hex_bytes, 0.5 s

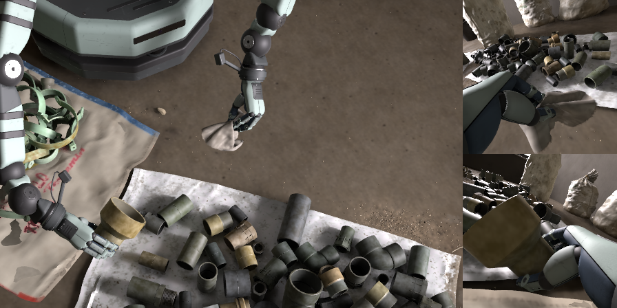R -179 1516 646, 60 79 14, 57 -30 -76, 61, tips 12 5 105, 17 78 105, 3 78 105, -10 71 102. L 108 1419 902, -46 83 -30, -51 2 86, 4, tips 13 -27 105, 18 -43 106, 3 -44 106, -11 -39 102. Camera 1555, 6 86 50, 100 -7 0

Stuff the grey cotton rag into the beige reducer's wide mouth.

8008008008008008006E0800800800800800800800800800800800800CA073BB4D886AB17CAFFF800800800800800800800800800800800800
